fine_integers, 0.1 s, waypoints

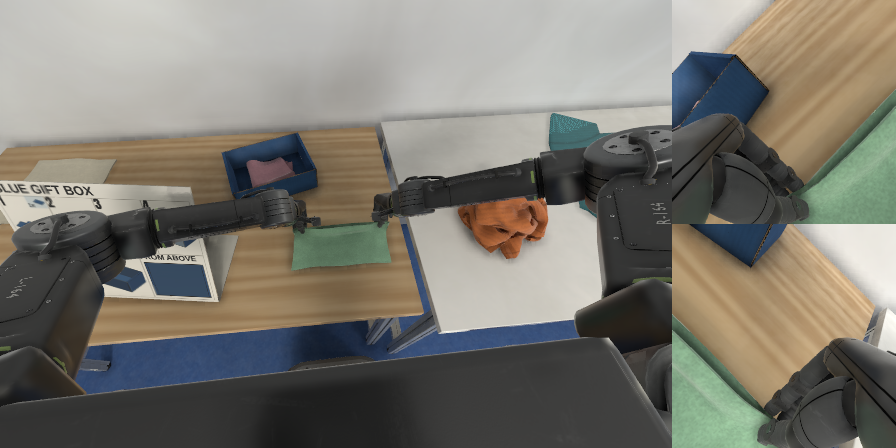R 502 -165 51, -12 7 -99, 98 14 -11, 5, tips 13 26 106, 18 43 106, 4 43 106, -11 39 103, -23 40 92. L 503 46 51, -12 -6 -99, -98 15 11, 3, tips 12 -27 106, 18 -43 106, 3 -43 106, -11 -38 102, -23 -40 92. Base. Head -6 57. Camera 124 -8 646, 53 -5 -84, -10 -99 0
50201,-16484,5113,-19751,-22696,416,481,1309,2595,10606,1793,4334,10587,361,4338,10638,-1089,3904,10279,-2286,3990,9196,50275,4578,5089,19660,-22805,-419,345,1249,-2674,10559,1789,-4259,10564,290,-4301,10573,-1100,-3799,10247,-2326,-4021,9161,0,0,0,-1007,10006

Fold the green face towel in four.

51142,-16532,4197,-19737,-22678,664,0,1326,4297,10087,1700,3490,10327,319,3909,10441,-1040,3845,10166,-2265,4054,9189,51264,4618,4189,19646,-22788,-600,0,1359,-4256,10071,1686,-3423,10252,332,-3923,10395,-1091,-3768,10233,-2330,-4015,9161,-101,-52,-10,-999,10004
